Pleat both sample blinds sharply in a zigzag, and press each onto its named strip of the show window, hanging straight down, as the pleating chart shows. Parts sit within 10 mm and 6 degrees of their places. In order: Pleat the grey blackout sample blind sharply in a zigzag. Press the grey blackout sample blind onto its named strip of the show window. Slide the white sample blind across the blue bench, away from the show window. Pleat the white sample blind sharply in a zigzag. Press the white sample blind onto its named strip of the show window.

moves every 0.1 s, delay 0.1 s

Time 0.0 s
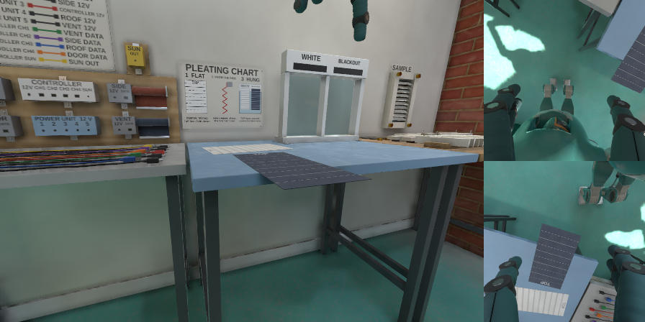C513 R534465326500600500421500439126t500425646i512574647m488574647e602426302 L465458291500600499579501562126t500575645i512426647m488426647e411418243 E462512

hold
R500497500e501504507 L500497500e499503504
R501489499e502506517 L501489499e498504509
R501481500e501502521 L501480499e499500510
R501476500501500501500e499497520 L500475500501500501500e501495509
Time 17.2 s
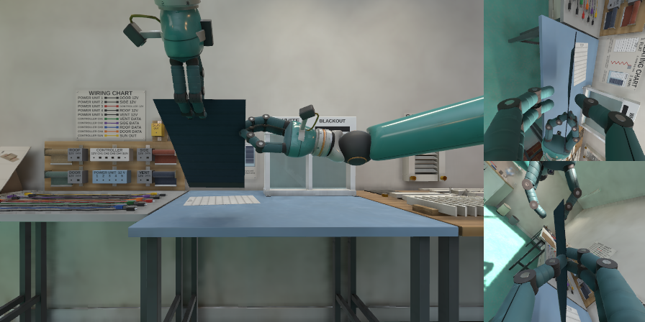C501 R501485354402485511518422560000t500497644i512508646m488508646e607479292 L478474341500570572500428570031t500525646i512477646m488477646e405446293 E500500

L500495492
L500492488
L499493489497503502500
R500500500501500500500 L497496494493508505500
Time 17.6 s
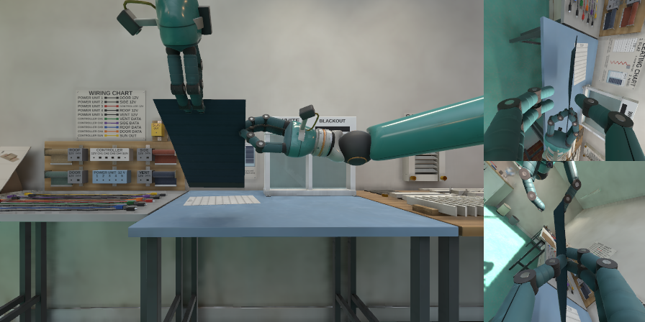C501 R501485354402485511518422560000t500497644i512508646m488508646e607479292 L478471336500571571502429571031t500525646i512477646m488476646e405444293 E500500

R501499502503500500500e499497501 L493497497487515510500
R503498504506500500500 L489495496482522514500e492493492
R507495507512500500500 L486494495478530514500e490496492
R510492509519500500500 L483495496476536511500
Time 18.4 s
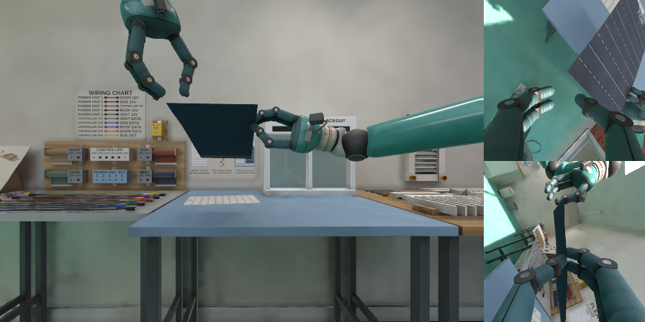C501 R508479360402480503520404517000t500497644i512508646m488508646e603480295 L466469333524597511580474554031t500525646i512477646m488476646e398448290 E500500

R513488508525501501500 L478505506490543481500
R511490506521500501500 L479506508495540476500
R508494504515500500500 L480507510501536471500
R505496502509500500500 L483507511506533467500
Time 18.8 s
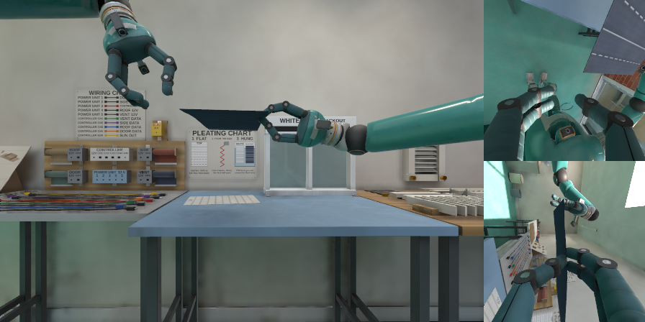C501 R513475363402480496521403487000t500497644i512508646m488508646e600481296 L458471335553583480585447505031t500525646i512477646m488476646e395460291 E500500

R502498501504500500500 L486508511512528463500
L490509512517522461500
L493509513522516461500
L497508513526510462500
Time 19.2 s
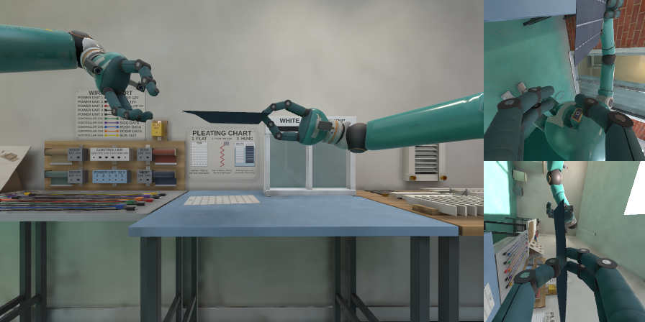C501 R513475364402480496521404483000t500497644i512508646m488508646e600481297 L454474340582549472539415465031t500525646i512477646m488476646e391476291 E500500

L503507513530502464500
L508506512532496467500
L511505511532492473500
L512504509528490479500e496538483
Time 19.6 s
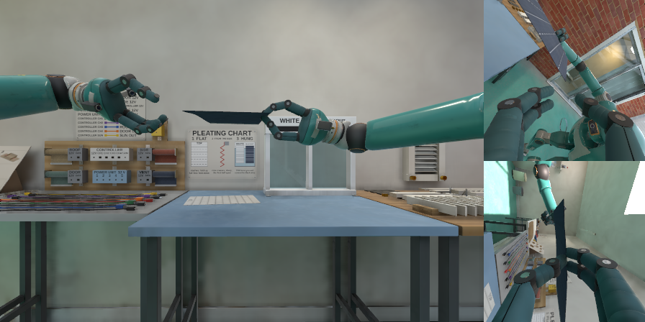C501 R513475364402480496521404483000t500497644i512508646m488508646e600481297 L457476346598514489502431428031t500525646i512477646m488476646e388496285 E500500

Ri500474485 L510502506520491485500e498528487
L507501504512494491500
L504501502506497496500
hold
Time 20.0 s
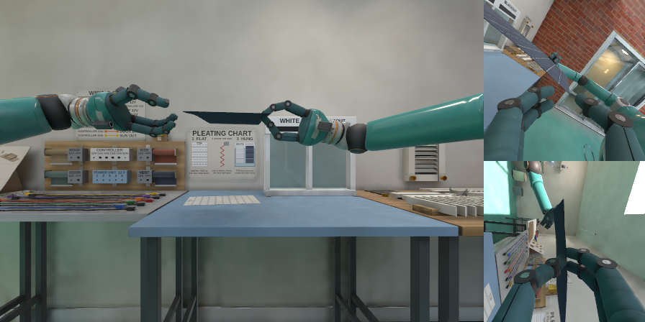C501 R513475364402480496521404483000t500497644i512508646m488508646e600481297 L460476348600500500500447415031t500525646i512477646m488476646e388504281 E500500

hold
hold
hold
L505500501479504494500t500495500i500504500m500504500
L509501501459508488500
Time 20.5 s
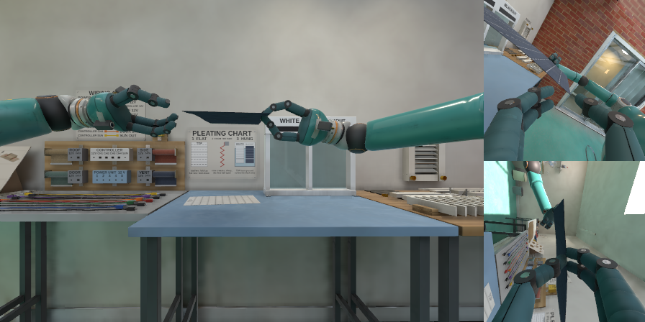C501 R513475364402480496521404483000t500497644i512508646m488508646e600481297 L461476348600496498497438421030t500524646i512477646m488477646e388505281 E500500

L509501501457509488500t500495500i500504500m500504500
L507501500464508490500t500495500i500504500m500504500
L506500499468507491500t500495500i500504500m500504500
L507501499471506491500t500495500i500504500m500504500
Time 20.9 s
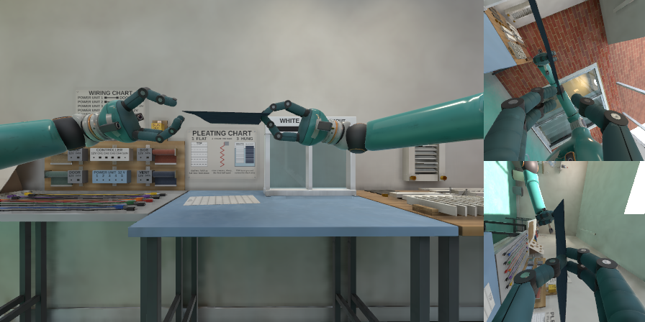C501 R513475364402480496521404483000t500497644i512508646m488508646e600481297 L464476348597478494477408469018t500517646i512482646m488482646e391509282 E500500

L510500500482504494500t500495500i500504500m500504500
L513501500t500495500i500504500m500504500
L511500500499500500500t500495500i500504500m500504500
Rt500528481m500474485 L506500500t500495500i500505500m500504500
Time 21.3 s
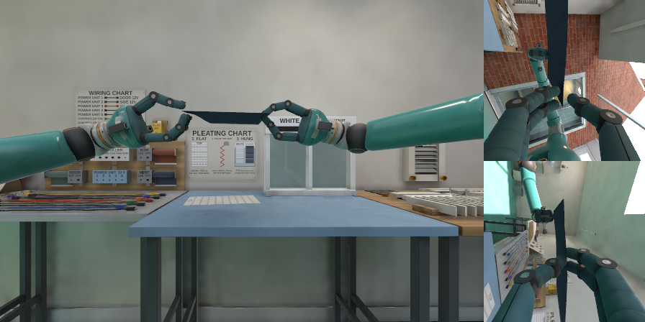C501 R513475364402480496521404483000t500497644i512508646m488508646e599481297 L469476348596472495471405485008t500511646i512487646m488486646e393511282 E500500

Lt500495500i500505500m500504500
L501500500t500495500i500505500m500504500
Li500505500m500504500
Lt500499500i500499500m500505500
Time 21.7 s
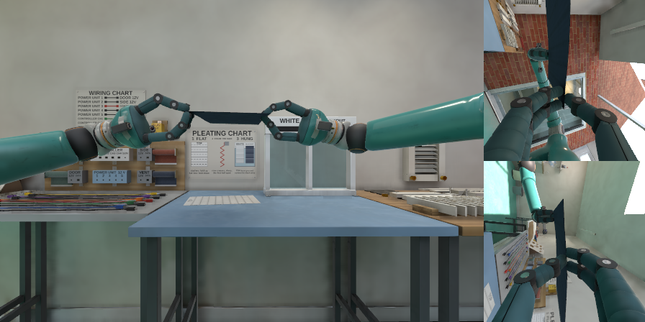C501 R514475364402480496521404483000t500497644i512508646m488508646e600481297 L469476348596472495472405485000t500507646i512491647m488490647e393511282 E500500

Lt500493497i500505498m500504499
R500499500501500500500 L500500500499500500500t500480489i500515493m500513494
R501497500506500500500 L501499499493500500500t500469479i500524487m500521488
R503494499513500500500 L503498499485500500500t500467476i500527485m500524485
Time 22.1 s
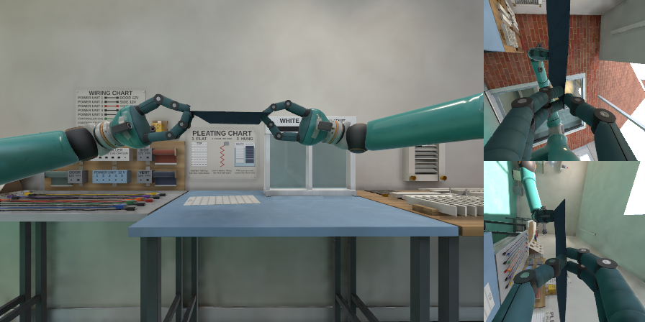C501 R514474364402480495521404480000t500497644i512508646m488508646e599481297 L470476348596472496472405489000t500505645i512492646m488492646e393511281 E500500

R505491497522501499500 L505497499473500499500m500525486e484494489
R507487495531501498500 L507496499461499499500m500524486
R509485492539501498500 L508496500453499499500
R509485489542501499500e502489500 L509495501449499499500m500524487
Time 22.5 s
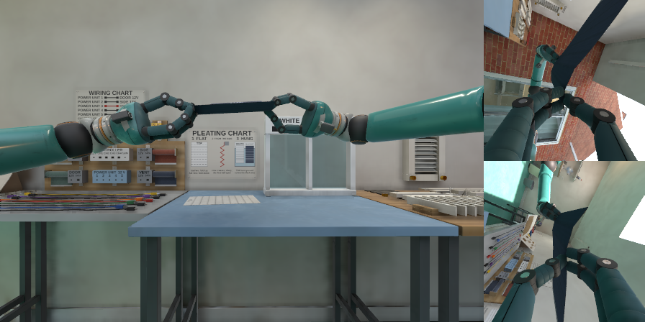C501 R517470361402485488519421441000t500497644i512508646m488508646e599479297 L472474348596473512471412538000t500505645i512492646m488493645e384506276 E500500

R508487487541501499500 L510496503450499499500
R507490486536500499500 L509496504455499499500
R505494489527500499500 L509498503466499499500
R503497493518500499500 L509498502478499499500
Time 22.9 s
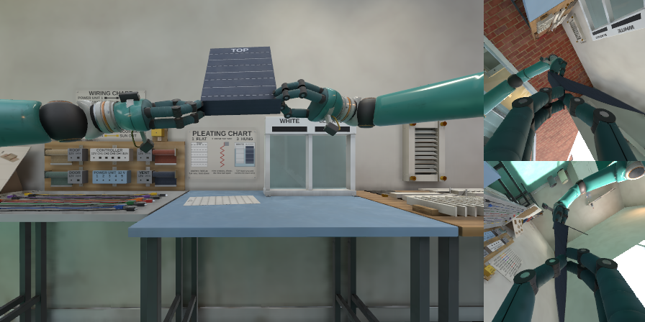C501 R520466356402494482519461410000t500497644i512508646m488508646e602475296 L476473350595485527470453583000t500505645i512492646m488493645e377492274 E500500

R501499497 L511499501490499499500
R498500498502500500500 L513499501
R496501499 L513499500500500500500
L512498499501500500500
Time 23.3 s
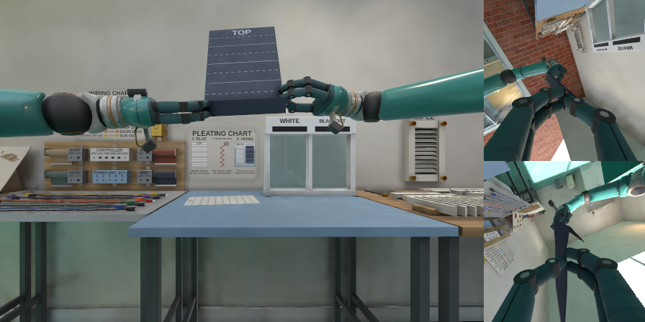C501 R523465356402495483518469406000t500497644i512508645m488508646e603475295 L479473350595488529468462587000t500505645i512493646m488493645e378490275 E500500

L510498499505500500500
Rt500530478i500476487m500476486 L508499498509500500500
L508499498511500500500
L508499498511501499500
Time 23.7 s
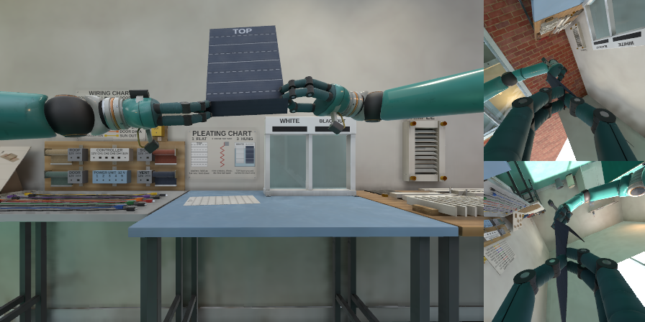C501 R523465356402495483518469406000t500497644i512508645m488509646e603475295 L479474350595486528468454583000t500505645i512493646m488493645e378493275 E500500

L508498499508501499500
L507498499
hold
hold
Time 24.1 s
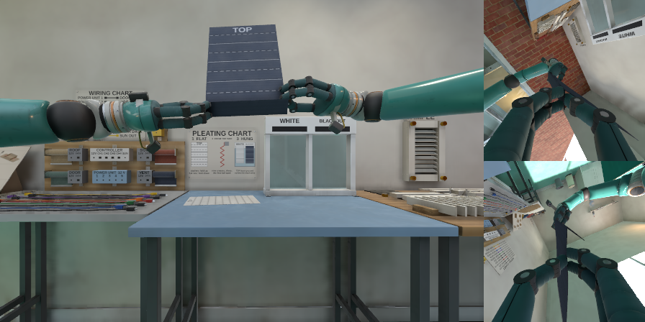C501 R523465356402495483518469407000t500498644i512508645m488509646e603475295 L479474350595484527469449580000t500505645i512493646m488493645e379495276 E500500

L500498499505500500500t500475484i500520490m500518491
L494499498509500500500t500491495i500507497m500507497
L493500498513500500500t500501500i500499500m500499500
L495501499516500499500t500502500i500498500m500498500
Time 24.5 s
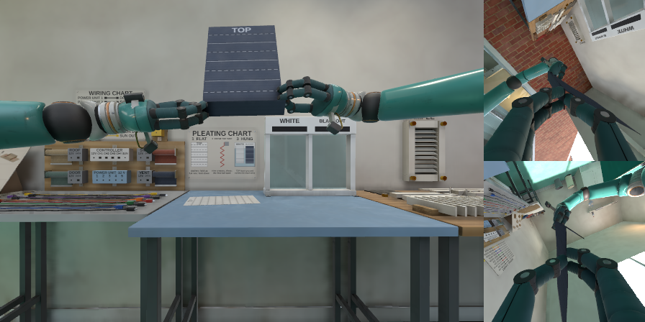C501 R521465355402496482519469407000t500497644i512508646m488509646e603475295 L477474349595481525469441574000t500507645i512492646m488492646e379498275 E500500

L497502499517500499500t500502500i500497500m500497500
L499502499517500501500t500503499i500496500m500496500e506511503
L500501501520501506500t500511499i500490500m500490500
L500499502525502510500m500491501
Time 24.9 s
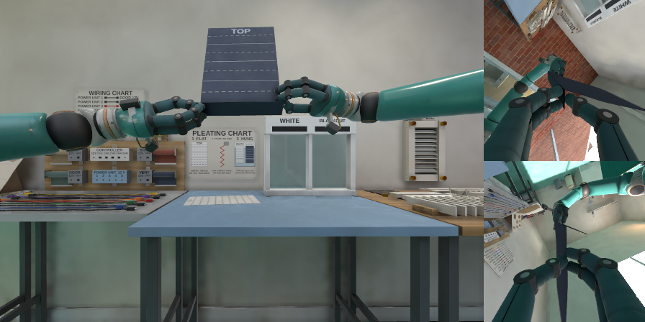C501 R520465355402495482519468407000t500497644i512509646m488509646e603475295 L476474349596478518472422556007t500511645i512487646m488488646e382502276 E500500

L500498504534503516500i500495501m500495501
L501499505541504520500t500503501
L501499505544504521500
L501499504542504520500
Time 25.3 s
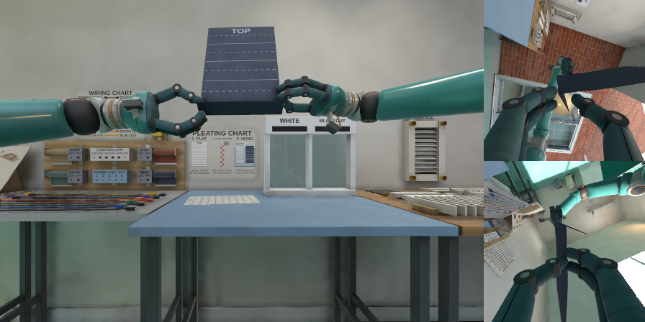C501 R520465355402495482518468407000t500497644i512509646m488509646e603475295 L477474351600498506498400504020t500519645i512482647m488482646e387496283 E500500

L501498503531503515500
L501499502520501510500
L500500501510500505500
hold
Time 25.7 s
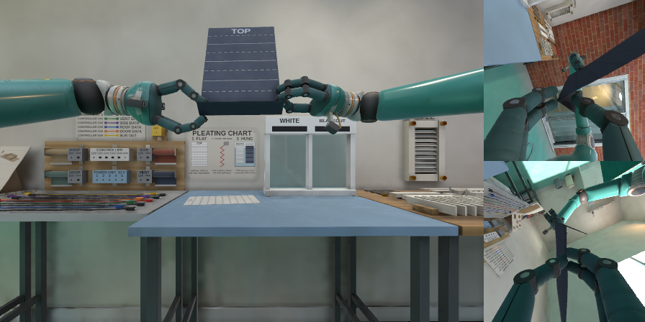C501 R520465356402495482518468407000t500497644i512509646m488509646e603475295 L477474351599513505514405470020t500519646i512482647m488482646e388492286 E500500

hold
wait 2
L500499500493502500500t500494500i500506500m500505500
L499497501487503500500
L500497502487502500500t500494500i500506500m500505500
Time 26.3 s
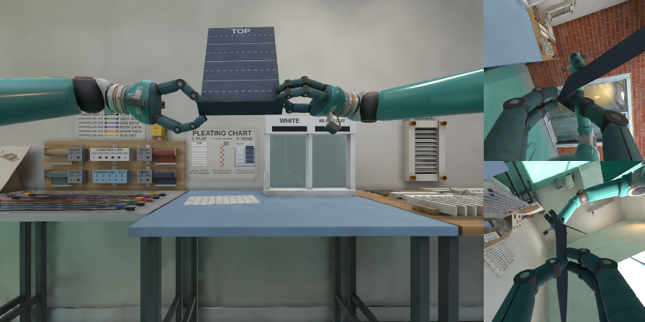C501 R520465356402495482518468407000t500497644i512509646m488509646e603475295 L477474352599513502514404476015t500517646i512484647m488484647e389491287 E500500

L500498501491501501500t500494500i500506500m500505500
L500499500495501501500t500494500i500506500m500505500e500494500
Lt500494500i500506500m500505500
L500500500t500495500i500506500m500505500
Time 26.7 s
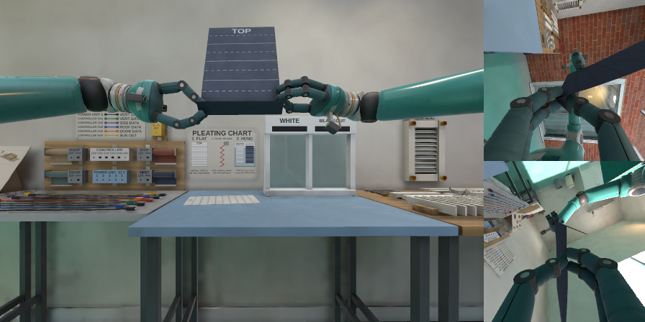C501 R520465355402495482518469407000t500497644i512509646m488509646e603475295 L477473352599514499514402488002t500509646i512491647m488490647e390489288 E500500

Lm500505500
Lt500488494i500510495m500509496
Lt500480488i500516491m500515492
Lt500476485i500519489m500517490
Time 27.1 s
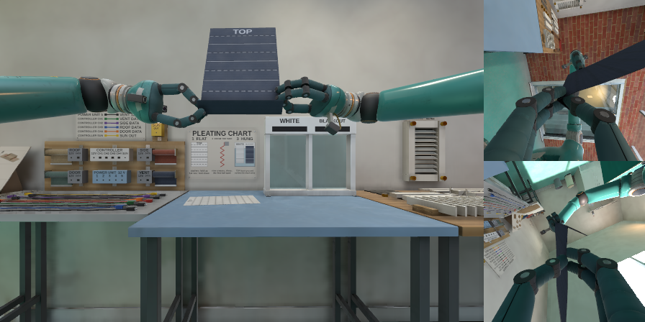C501 R520465355402495482518468407000t500497644i512509646m488509646e603475295 L477473352599514499514402487000t500504645i512496646m488495646e390489288 E500500

Lt500479487i500517491m500515492
Lt500479487i500517491
hold
R501500500500501499500
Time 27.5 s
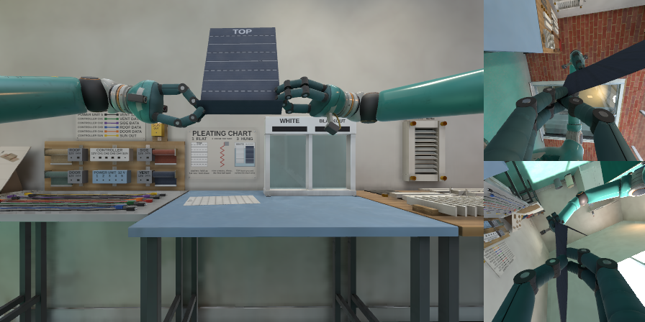C501 R520465355402495482518468407000t500497644i512509646m488509646e602475295 L477473352599514499514402487000t500502644i512497646m488496645e390489288 E500500

R501499499500507497500
R501499499499514495500 L499500500
R501499498497522492500i500474486m500476487
R500500498493528489500 L500501499
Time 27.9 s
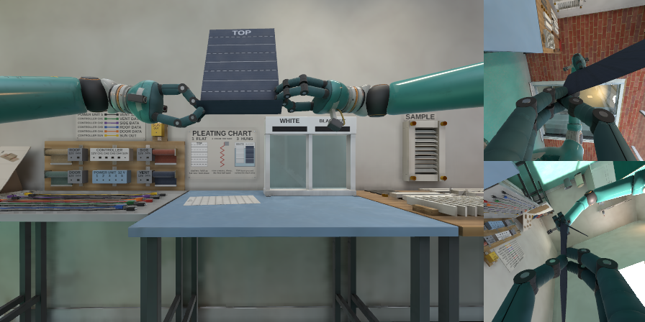C501 R520465355400504507492465407000t500497644i512508646m488508645e612471288 L477473352599514499514402488000t500502644i512497646m488496645e390489288 E500500

R500501498486525489500
R499503499478518491500 L500502499
R499505503470509495500 L500503499
R499507504465503498500 L500504498499499499500t500479487i500519490m500516492
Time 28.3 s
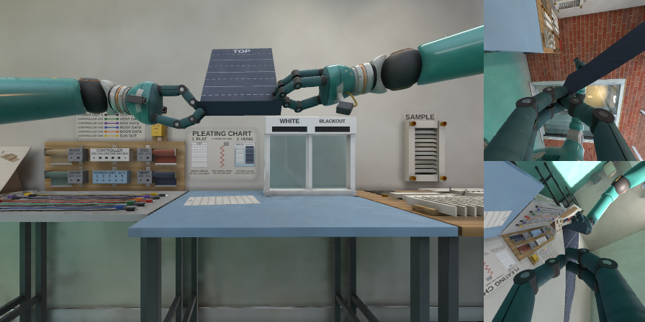C501 R520467356405520524469442424000t500496645i512508646m488508645e618459280 L476474351599514499514402488000t500502644i512497646m488496645e389489288 E500500

R499510504459500500500 L500504498t500476484i500522488m500519490
R499511503454499501500 L500504498t500474481i500524485m500521488
R499513502451499501500t500531477i500475487m500477489e477491519 L501505498500500500500t500472480i500525485
R498515501448499501500e475494519 L501505497m500521488
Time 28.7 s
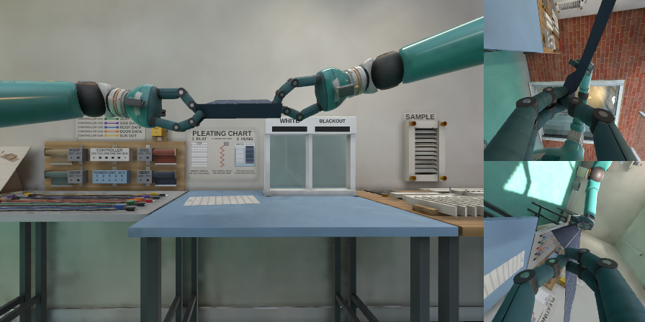C501 R521472357405531507469408476000t500496645i512508646m488508645e611455286 L476476350599514500513402489000t500502643i512497646m488497645e388491286 E500500

R498515499447499501500 L500505497499499500500t500473480
R498516497448499501500 L500506498
R498514496450499501500 L501505498
R499514495452498501500 L501505498499500500500t500476483i500523486m500519489
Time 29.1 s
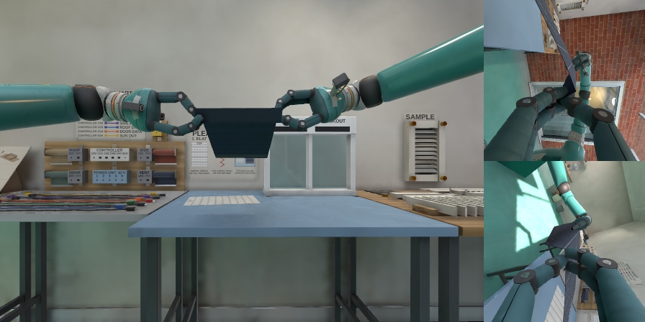C501 R521478356405526484469417547000t500496645i512508646m488508645e601457294 L476479349599514501514401490000t500501643i512497646m488497645e387492285 E500500

R499512494456498501500 L500504498t500474481i500525485m500521488
R498510493461499501500 L500504498t500475483i500524486m500520489
R499507493467499501500 L501503499500499500500t500480487i500519489m500516492
R499506495474499500500 L501503499
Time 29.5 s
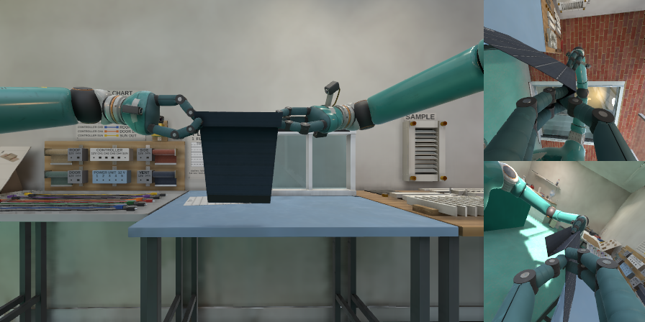C501 R521481353405512472470456585000t500496645i512508646m488508645e597463298 L476480348599514501514401491000t500501643i512497646m488497645e386493284 E500500

R496504497482499500500 Lt500477485i500522487m500518490
R493502497489499501500 Lt500475482i500524485m500521488
R489501498495499501500 Lt500473481i500525484m500522487
R486500498e492497505
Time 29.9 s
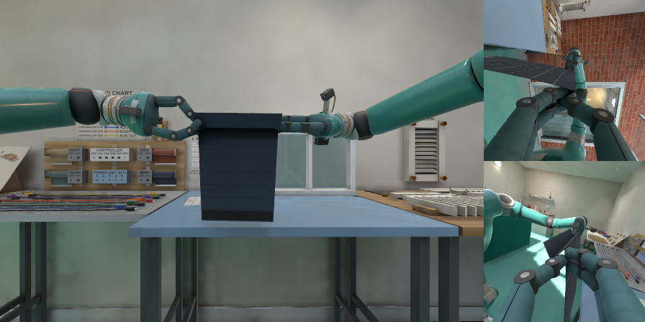C501 R519482352405506470470473591000t500496645i512508645m488508645e596465298 L476481348599514502514401491000t500501643i512497645m488497645e386493283 E500500

R485499498 L504501499t500474481m500521488
R486499498501499500500 L506501499
R488499498504498500500i500476487m500476487 Lt500473480i500524486
R489499498508498500500
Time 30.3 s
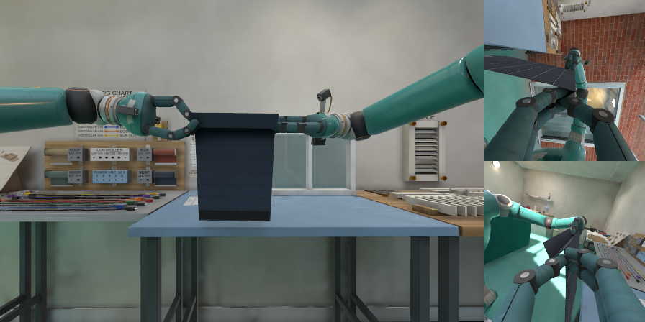C501 R518482353405507471470472591000t500496645i512508645m488508645e594464299 L474481348599514502514401491000t500501643i512497645m488497644e385493283 E500500

R489498498511499500500
R489498498511499500500
R490499498508498500500
hold
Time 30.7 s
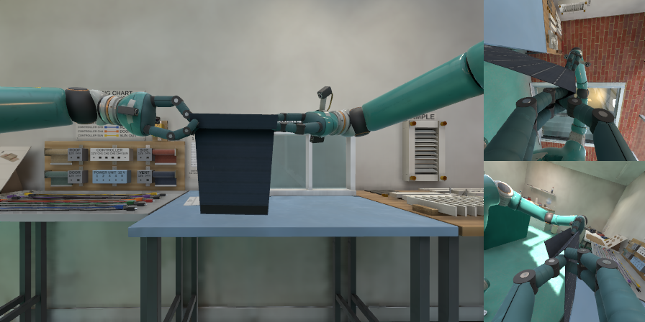C501 R518482353405511471469460587000t500496645i512508645m488507645e594463299 L475481348599514502514401491000t500500642i512497645m488497645e385493283 E500500

hold
hold
R497499497504499501500t500525484i500482491m500482491
R503499498508499500500t500509496i500493498m500494498
R505499500513499500500t500499500i500501500m500501500
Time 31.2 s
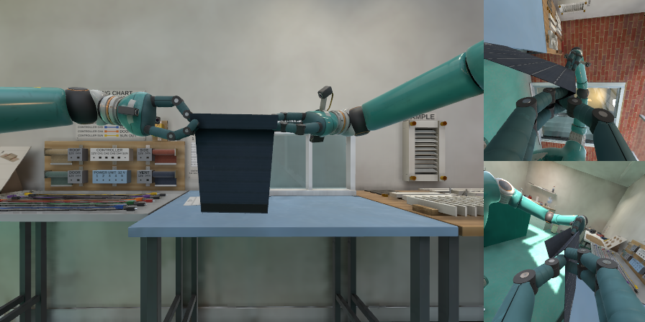C501 R519482353405511472469457585000t500496645i512508645m488507645e595463298 L475481348599514502514401491000t500500642i512497645m488497645e386493283 E500500

R504498501517499500500t500498500i500502500m500502500
R502498502517500500500t500498499i500503500m500503500
R500498502517501500500t500497499i500504500m500504500 Lt500476483i500522487m500520489
R500498500520503504500t500488500i500510501m500510501 Lt500480487i500518490m500516491
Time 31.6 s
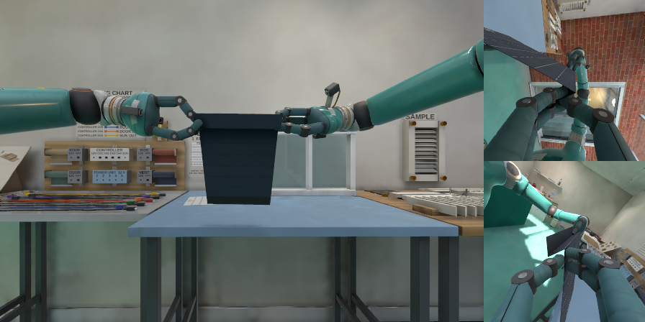C501 R520482353405517474469440573001t500492645i512511645m488510645e597461297 L477481348599514501514401491000t500500642i512497645m488497645e386493283 E500500

R501498498525505509500t500488500i500511501m500508501 Lt500482488i500517491m500515492
R503500496534506514500t500492501i500506501m500505502
R503499496542508518500t500497500i500500501m500501501 Lt500481488
R502499496544509519500i500498500e525523483
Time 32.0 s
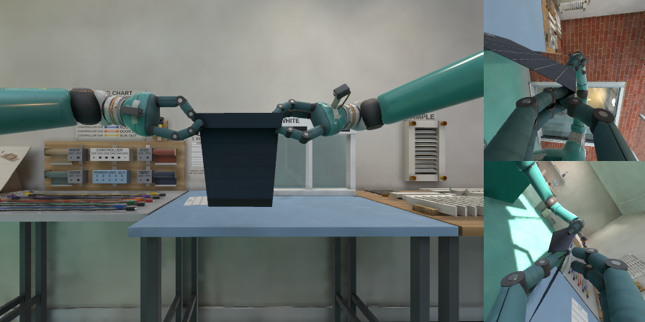C501 R520481353401509487486410542021t500481645i512520646m488518646e608466291 L477481348599514501514401491000t500501643i512497645m488497645e386493284 E500500

R502499496542509518500e518525487
R501500497532506513500e508522495
R501500499521504509500
R500500500511502505500
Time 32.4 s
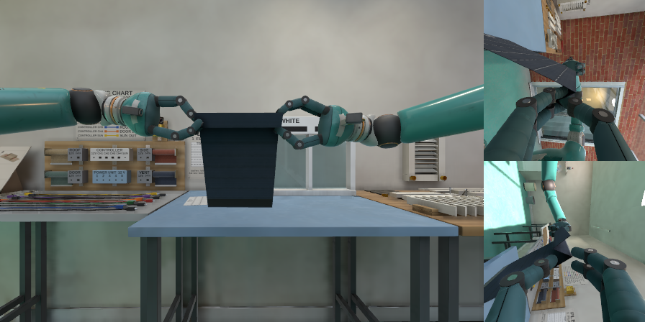C501 R521480351401489497511401490020t500481645i512518646m488517647e613475287 L477481348599514501514401491000t500501643i512497645m488497645e386493283 E500500

hold
hold
hold
hold
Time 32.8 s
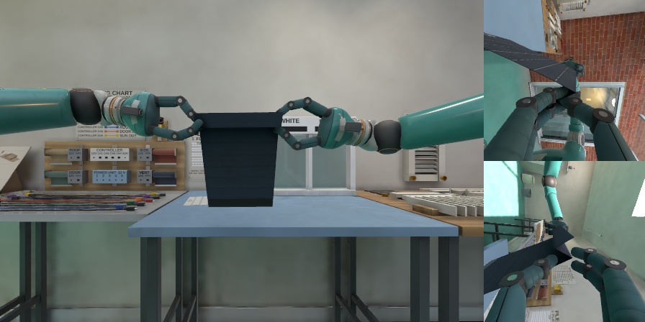C501 R521480351401486497514402484020t500481645i512518646m488517647e613476287 L477481348599514501514401491000t500501643i512497645m488497645e386493283 E500500

R498501498494500499500t500504500i500495500m500495500
R496501497488500498500
R496501497488500498500t500504500m500495500
R497501498492500499500t500504500i500495500m500495500
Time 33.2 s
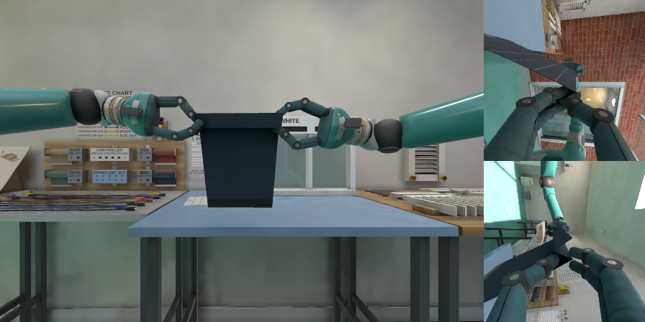C501 R519480350401488499512401496012t500484645i512514646m488513647e614474286 L477481348599514501514401491000t500501643i512497645m488497645e386493283 E500500

R499500499496500499500t500504500i500495500m500495500
Rt500504500i500495500m500495500
Rt500504500i500495500m500495500
Rt500504500i500495500m500495500
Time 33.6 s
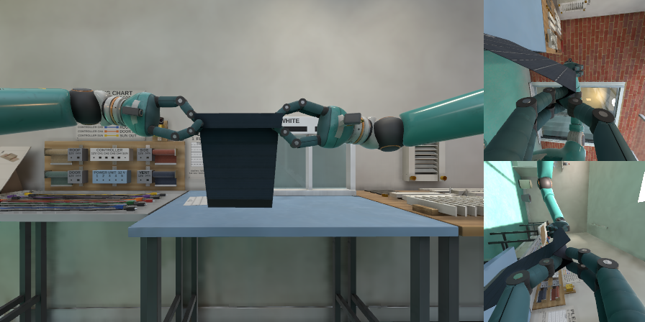C501 R519480350401489499511401500002t500489645i512509647m488508647e614474286 L477481348599514501514401491000t500501643i512497645m488497645e386493283 E500500

Rt500504500i500495500
Rt500504500 Lm500514493
Rt500507497i500495497m500494497
Rt500519490i500484492m500484492
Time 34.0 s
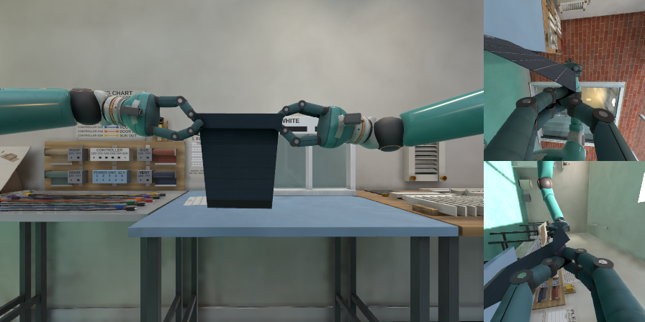C501 R519480350401489499511401500000t500493645i512505647m488505647e614474286 L477481348599514501514401491000t500501643i512497646m488497645e386493283 E500500

Rt500529480i500476486m500475486
Rt500530478i500475485m500474484
Rt500528480m500476486
Rm500477486 Lt500485491i500513494m500511495
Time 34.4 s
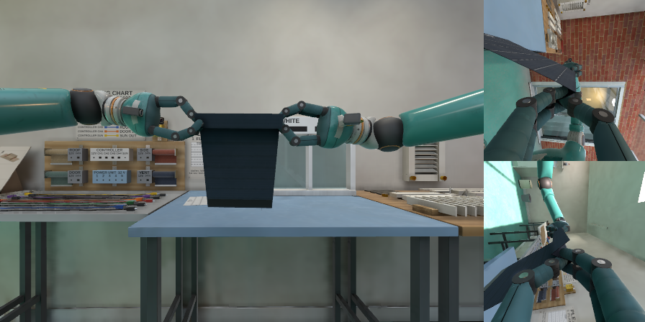C501 R519480350401489499511401500000t500497643i512501645m488501645e614474286 L477481348599514501514401491000t500501643i512497646m488497645e386493284 E500500

Lt500495497i500504498m500504498
Lt500501500i500499500m500499500
L499500500t500502500i500498500m500498500
Lt500503500i500497500m500497500
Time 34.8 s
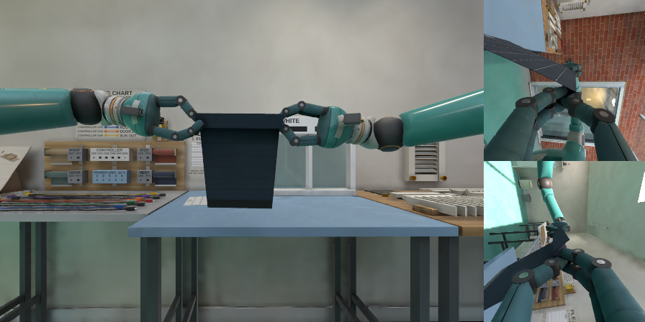C501 R519480350401489499511401500000t500497643i512501645m488501645e614474286 L477481348599514501514401491000t500503643i512496646m488495645e386493284 E500500

L499500500t500504500i500496500m500496500
Lt500516501i500485500m500485501
Lt500524501i500478499m500478500
Lt500521501i500478499m500477500
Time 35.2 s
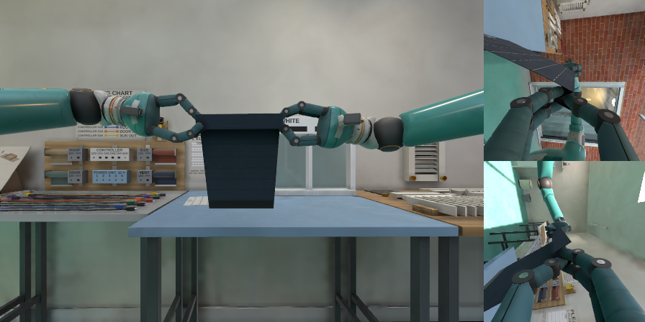C501 R519480350401489499511401500000t500497643i512501645m488501645e614474286 L476481348599514501514401491016t500516644i512484646m488484646e386493283 E500500

Lt500510501i500489500m500489500
R500500500 L500500500t500501501i500499501m500499501
Li500504501m500504501
hold
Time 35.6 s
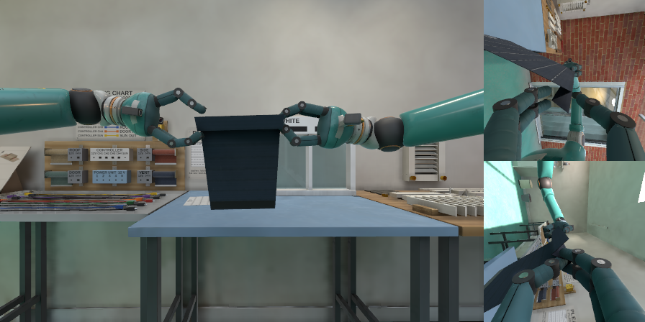C501 R519480350401489499511401500000t500497643i512501645m488501645e614474286 L476481348599514501514401491035t500526645i512474646m488474646e386493283 E500500

L499500500
L497500500
L492500500m500501500
L488501500499500500500
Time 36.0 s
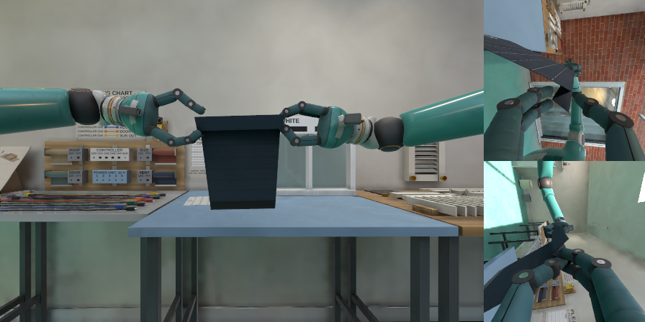C501 R519480350401489499511401500000t500497643i512501645m488501645e614474286 L475481348599514501514401491032t500525646i512476646m488476647e385493283 E500500

L486502502495500498500
L487503505489500497500
L490504510482499495500
L494505513476499493500
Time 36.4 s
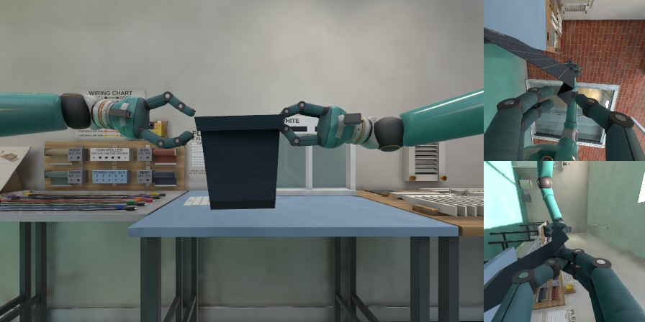C501 R519480350401489499511401500000t500497643i512501645m488501645e614474286 L469482350600509500509401507032t500525646i512476646m488476647e385494283 E500500

L496507515473499492500
L497507514473499493500
L498505511479499494500
L498503507486499496500
